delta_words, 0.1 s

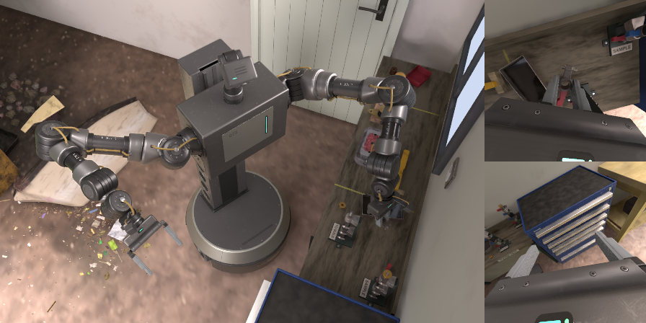R -278 1227 463, 64 53 -56, -69 6 -72, 110. L 447 1412 657, 15 97 -19, -79 0 -62, 25. Base. Camera 1560, -3 84 54, 100 4 0

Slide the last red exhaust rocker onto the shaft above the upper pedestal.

R right 0 L left 10 up 16 away 2 cw 10 close 6 B500500500
